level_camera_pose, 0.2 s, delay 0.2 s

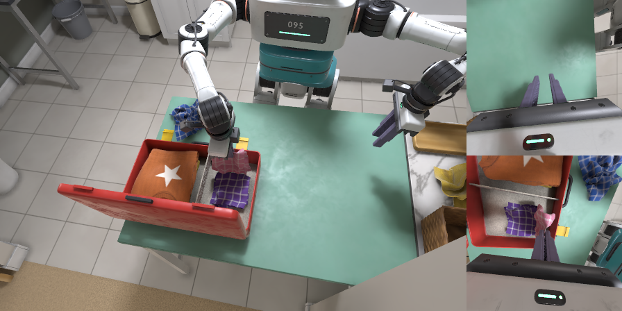R -85 772 463, 3 98 17, 19 -17 97, 3. L 364 770 488, -20 98 4, 19 0 98, 26. Base. Camera 932, -8 86 50, 100 9 0
R479693366503598517519483597003 L591693372480598504519500598026 B500500500

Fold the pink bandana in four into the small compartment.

R478697363503599515519485597003
